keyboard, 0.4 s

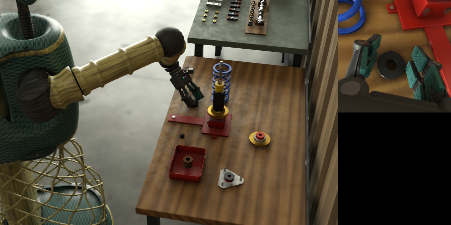R 115 1457 1908, 56 71 -44, -62 0 -79, 57. Base. Camera 1490, 0 63 78, 100 0 0

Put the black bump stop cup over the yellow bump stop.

> a1 r3 x19
